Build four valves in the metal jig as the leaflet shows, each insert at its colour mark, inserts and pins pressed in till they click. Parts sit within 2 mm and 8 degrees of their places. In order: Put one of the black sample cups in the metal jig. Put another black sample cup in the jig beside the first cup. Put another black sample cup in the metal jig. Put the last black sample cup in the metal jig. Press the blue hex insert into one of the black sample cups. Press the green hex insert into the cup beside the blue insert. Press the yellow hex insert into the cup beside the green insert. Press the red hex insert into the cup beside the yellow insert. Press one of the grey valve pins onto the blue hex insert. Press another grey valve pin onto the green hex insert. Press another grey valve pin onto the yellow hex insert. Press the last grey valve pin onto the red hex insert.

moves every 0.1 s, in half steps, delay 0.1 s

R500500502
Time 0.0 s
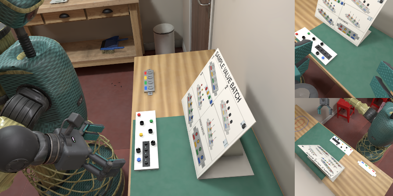C539 R463623351560565546551512415112e337660299

B495500500
B482500500
B467500500
B457500500
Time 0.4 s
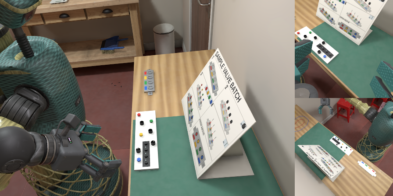C539 R458624352560565546551513415112e333660300

B454500500
B459500500
B472500500
B487500500
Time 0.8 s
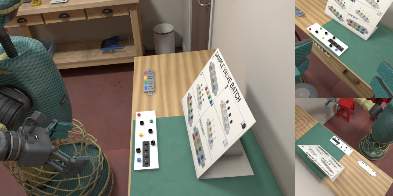C539 R439623354561565546551512415112e315660302

hold
hold
hold
hold
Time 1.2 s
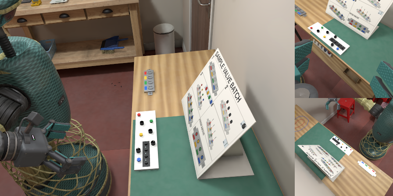C539 R438623355560565546551512415112e312660303

hold
hold
hold
R505508521500508502473
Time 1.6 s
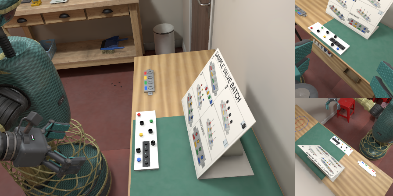C539 R438623355560565546551512415112e312660303

R511518544500516504500
R518528569497524506500
R522536585497530508500
R523538594497532510500
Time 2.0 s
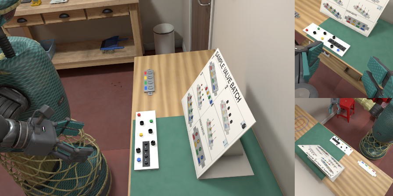C539 R441628365564568537539513409085e314658303

R522540596497534510500
R525540594497534508500
R523542592497534508500
R523542592497534508500
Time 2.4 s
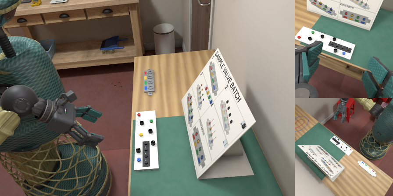C539 R446637385566573518513513402085e323646302

R523540594497532508500
R523538590499532508500
R522538583499532510500e617400535
R520538583499530510500e627410544
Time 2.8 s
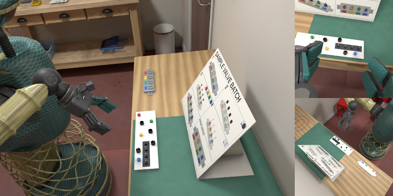C539 R451646404564577500488511401085e344624305

R520536583497528508500e630414557
R520534581497528508500e627414566
R520536581499530508500
R520536581499530508500
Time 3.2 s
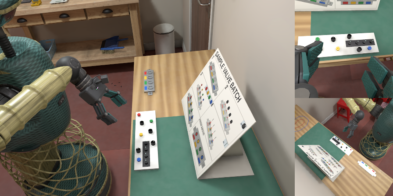C539 R455654422557581485465507407085e372605317

R520538583497530508500
R520536583497530508500
R518536579497528508500e608460604
R516532568499524508500e589476592
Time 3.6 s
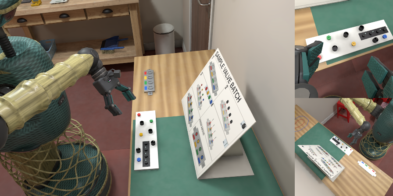C539 R459662439547583471444503417085e398589339

R512524552499518506500e566486571
R508516535500512504500
R504508519500506500500
hold
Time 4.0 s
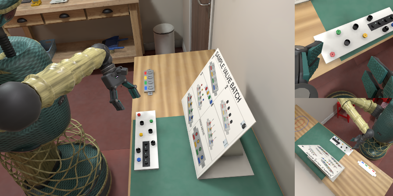C539 R461667449540585465434500425085e414585356

hold
hold
hold
R507502495500492500460
R514508488500484500460
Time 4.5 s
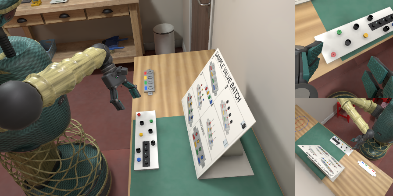C539 R462667449540584465434500425085e414585357

R523514479500476500460
R529516475500468500464
R532516474500464500500
R530518473500464500500
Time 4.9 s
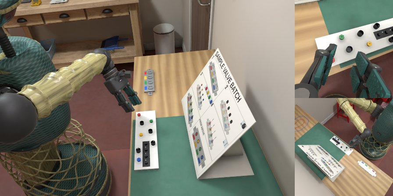C539 R466670446545585472448500414031e411590349

R530518471500464500500
R530518473500466500500
R527516475500468498500e470546452
R523514479500472498500
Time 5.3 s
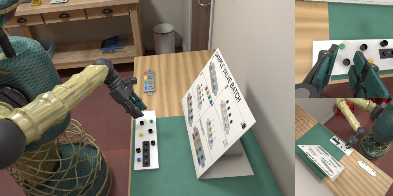C539 R473674440551585485472499404031e404598338

R516510484500480500500
R511504491500488500500
R506502497500494500500
hold
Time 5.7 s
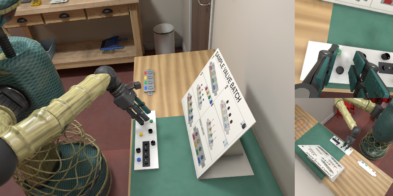C539 R477676436553585493488500401031e400605331

hold
hold
hold
hold
R498514502
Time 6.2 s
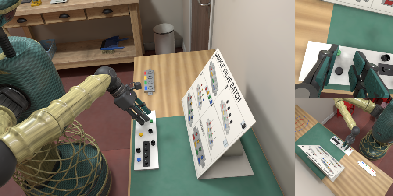C539 R477676436553585494489500401031e400605331

R498526502
R500524502
R500512502
hold
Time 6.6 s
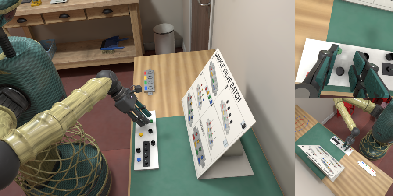C539 R477681436553585494489500401031e401606331

hold
R500500500500500500469
hold
hold
hold
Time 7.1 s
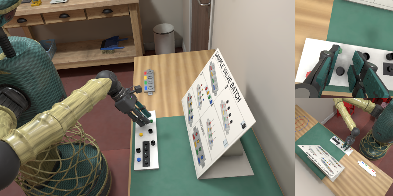C539 R477681436553585494489500401019e401607331

hold
hold
R498480502
R499458506500498500500
R503446523500494500500
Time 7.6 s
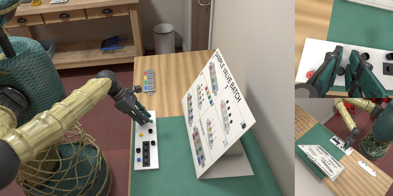C539 R477679436553585494489500401016e401606331

R507452543500492500500
R511472570500486500500e538480535
R513490588500478500500
R516500599500476500500
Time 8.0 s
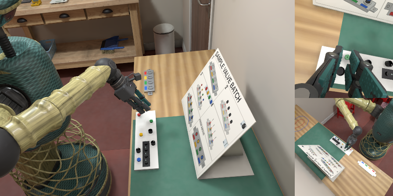C539 R478670445553585497496500400016e404600336

R516500601502476500500
R514500600502476500500
R516500601502476498500e557498560
R516502601500476498500e557502562
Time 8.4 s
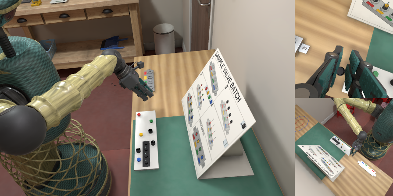C539 R481670466552585507513500401016e417597350

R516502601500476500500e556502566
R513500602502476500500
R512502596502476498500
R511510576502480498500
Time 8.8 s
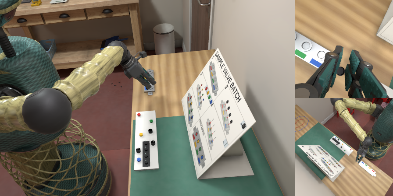C539 R484670488550585515530500405016e429596364

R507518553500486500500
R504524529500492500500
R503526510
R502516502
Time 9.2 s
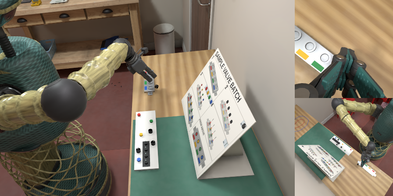C539 R486674501548585521540499408000e435598374

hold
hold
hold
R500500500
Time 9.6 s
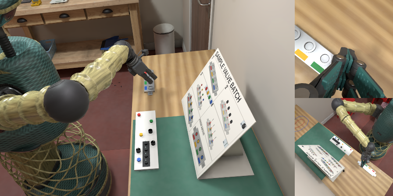C539 R486676501548585521541500409000e436599374

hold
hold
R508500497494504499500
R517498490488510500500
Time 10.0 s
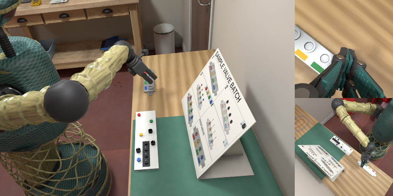C539 R486676501548585521541500409000e436599374

R526498485480514501500
R533496480474518501500
R537496478472520500500
R537498478472522500500
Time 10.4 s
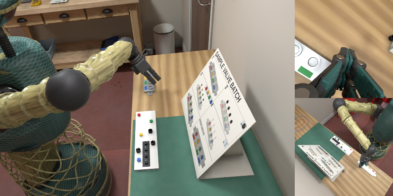C539 R492675498549587505532487406000e437593382

R537498476472522500500
R539498477470522500500
R539496477470520500500
R537498476470520500500
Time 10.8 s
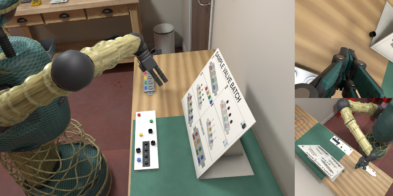C539 R500675492547585479517468407000e439587396

R537498474470522498500
R539498475470522498500
R539500477470520500500
R539500477472520500500
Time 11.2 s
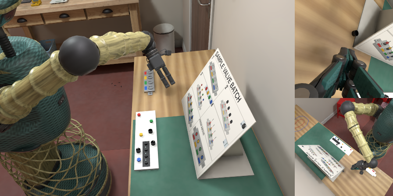C539 R508675487542578454503448415000e441585410

R535498478474518499500
R529498479478516499500
R520500484482512500500
R515500490488508499500
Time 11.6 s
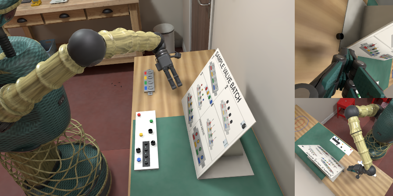C539 R516675482534568435492433426000e444586423

hold
R500498500498500500500
hold
R500500500
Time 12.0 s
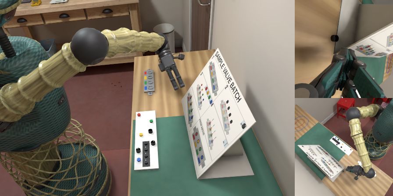C539 R518674481532564430489429430000e445587426

R504502500
R520506500
R540512503e515526510
R558518503
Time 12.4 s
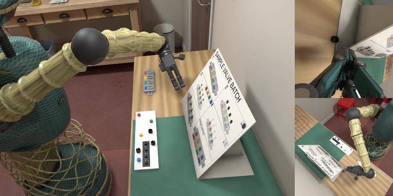C539 R520675481532564430490429430000e445588427

R566520502
R557518497
R538516489
R517514478
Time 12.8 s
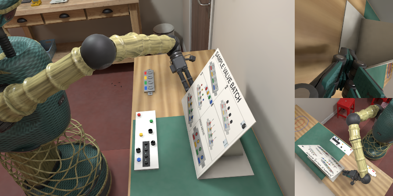C539 R533679481532564430490429430000e449595431

R503514474
R499512480
R498508488
R497504494
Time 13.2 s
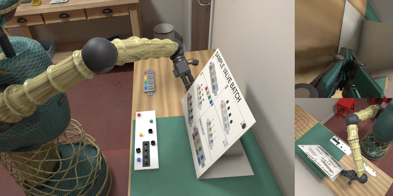C539 R535682477532564430490429430000e450597428

R497504496
R498506498
R498508498
hold
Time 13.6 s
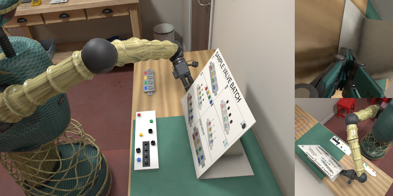C539 R534683475532564430490429430000e450597427

hold
hold
R500504504
R497502508
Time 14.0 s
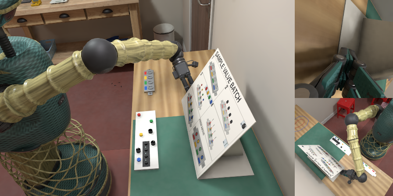C539 R534683475533564430490429430000e450597427

R496502514
R495502522
R495502524
R495502524
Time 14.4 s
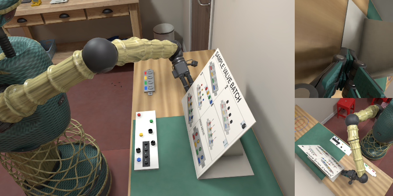C539 R533683478532564430490429430000e450597429

R493502521
R491502523
R487504525
R485506524
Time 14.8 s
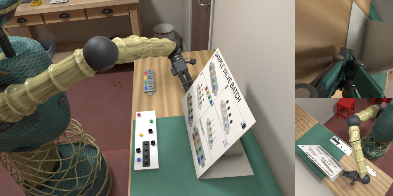C539 R532683482532564430490429430000e450597433

R485502522
R483498522
R483498522
R483500520
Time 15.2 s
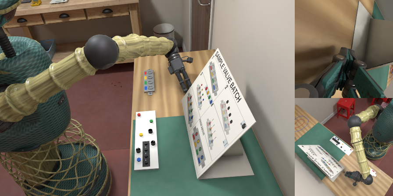C539 R529684488532564430490429430000e450597435

R486500518
R486496516500500500531
R487482508502498500500
R490470501504496500500
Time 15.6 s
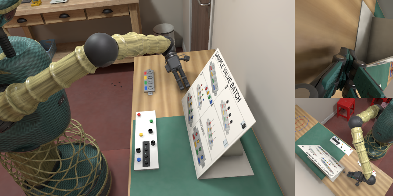C539 R525683492533564430490429430000e450597438

R491474495512486503500
R492488497520474504500
R493496495524470505500
R491496495524470505500
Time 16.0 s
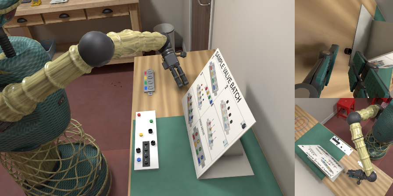C539 R523679491538570440499435424031e447592429

R489498495524470505500
R487496492526468505500
R487498492526468505500
R489498491524470505500
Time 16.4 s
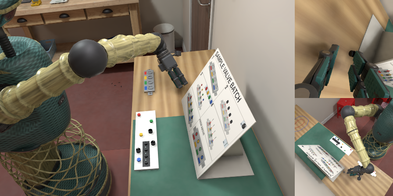C539 R521678490547580463520450416031e445590410

R489498493524470505500
R489498493526468505500
R487498490526468505500
R489498489524470505500
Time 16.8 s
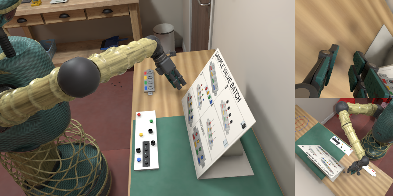C539 R518678489549586489541466415031e441594390

R489500491524470505500e483550411
R489498491526468505500
R489500489526468505500
R491498489524470505500
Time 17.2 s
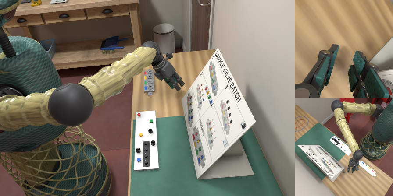C539 R516677487546588515560482422031e437604372

R491500491522472505500
R493500493520474504500
R495502493516480504500
R497500496512486501500
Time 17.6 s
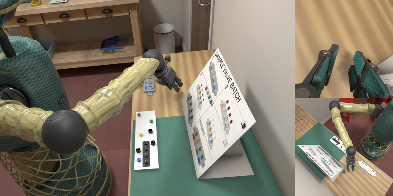C539 R514677485537585538576496435031e434615359

hold
R500500500502498500500
hold
R500500500
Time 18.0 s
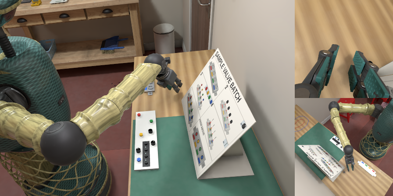C539 R513677484534583545580500440031e433619355

R500500500
R506500503494496503500
R511504507487492504500
R517504510481490508500
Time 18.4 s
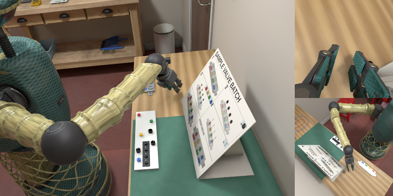C539 R514677484533584544581499441031e433619356

R519506510477488509500
R523506509475486509500
R521506509475484509500
R521506509475484509500
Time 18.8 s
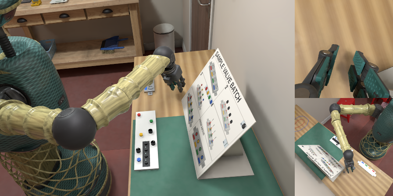C539 R518678486524592532586496449031e439616366

R521506507475486509500
R524508505475486509500
R524508503475486507500
R526508501475486507500
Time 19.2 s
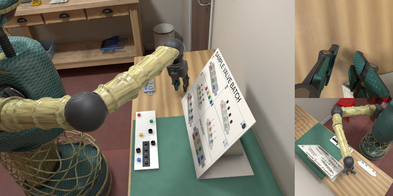C539 R523680487514598517592494460031e445613379

R526508499475486507500
R527510495477488507500
R523508495479490505500
R517506496485492504500
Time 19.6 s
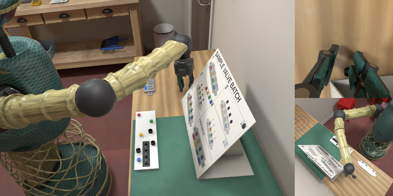C539 R528682487508600501596493471031e450612392

R510504497490494503500
R506502497494496501500
hold
hold
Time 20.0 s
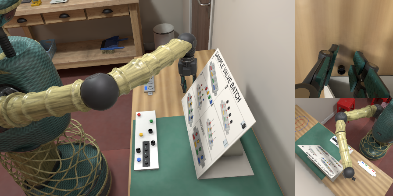C539 R531683486505600493597493477031e452611398

hold
R499504490500500500496
R500510482
R502514484
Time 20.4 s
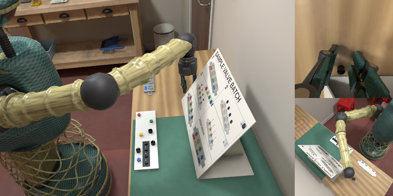C539 R531683485505600492597493477027e451611398

R501516492
R500512496
R500506498
hold
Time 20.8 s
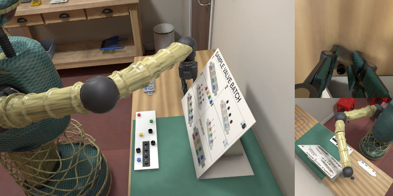C539 R531686483505600492597493477027e451613396

R500500500500500500473
hold
hold
hold
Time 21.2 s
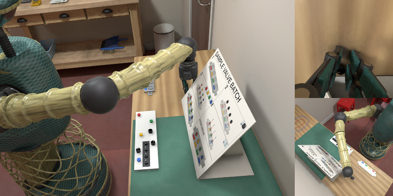C539 R532686483505600493597493477016e451613396

hold
hold
R491480511
R481460520500502500500
R475460523500510500500
